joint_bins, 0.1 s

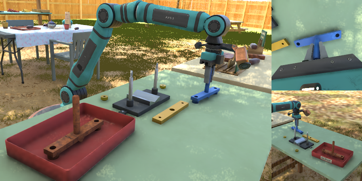R joints -15 26 69 0 85 10, 884 223 82, 0 0 -100, -9 100 0, 18. Base. Camera 1402 -653 372, -70 63 -35, 65 76 6

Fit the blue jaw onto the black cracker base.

128 128 126 128 130 128 0 128 128 128
